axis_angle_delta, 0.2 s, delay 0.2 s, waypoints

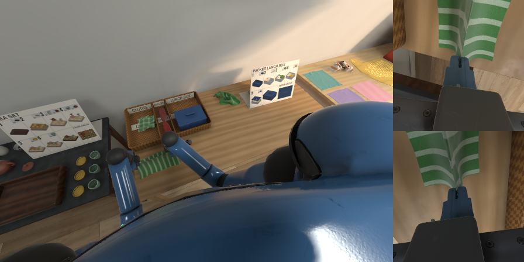R 431 -7 856, 17 0 -99, 98 1 17, 2. L 429 218 856, 17 0 -99, -99 -1 -17, 2. Base. Camera 94 -24 1597, 49 -18 -85, -35 -94 0

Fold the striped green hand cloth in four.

right position: 2.6 0.0 3.2; rotation: 0.00 -1.00 0.00 12.1; gripper: 0.0
left position: 2.6 0.1 3.2; rotation: 0.01 -1.00 0.00 12.2; gripper: 0.0
base: 0.0 0.0 0.0
